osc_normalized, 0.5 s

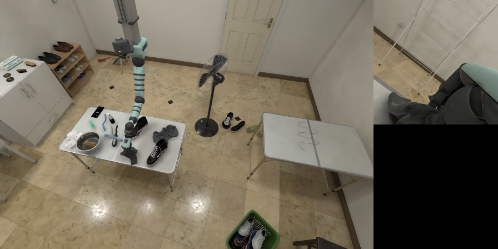R 677 75 110, 20 1 -98, 98 3 20, 4, tips 15 36 125, 21 55 126, 5 55 125, -12 43 56, -28 40 51. Base. Camera 1321 748 1563, -59 -12 -80, -22 98 1

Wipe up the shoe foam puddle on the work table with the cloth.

[0.019, 0.023, -0.366, 0.000, 0.000, 0.000, 1.00, 0.000, 0.000, 0.000, 0.000, 0.000, 0.000, 0.000, 0.000, 0.000, 0.000, 0.000, 0.000, 0.000, 0.000, 0.000, 0.000, 0.000, 0.000]
